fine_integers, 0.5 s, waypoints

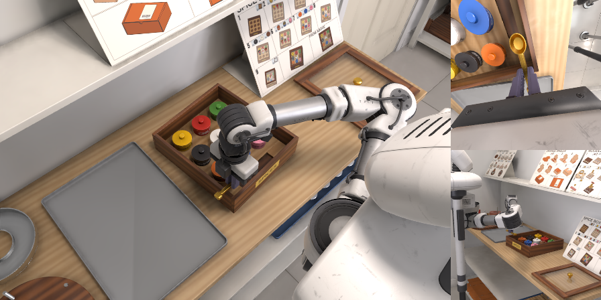R 536 -36 111, 0 1 -100, -100 3 0, 9. Base. Camera 206 351 967, 39 -42 -82, -73 -68 1
53601,-3623,11086,-21781,22501,120,895,0,0,0

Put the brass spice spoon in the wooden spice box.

55051,-14376,10272,-22143,22243,88,0,-1,-10,0
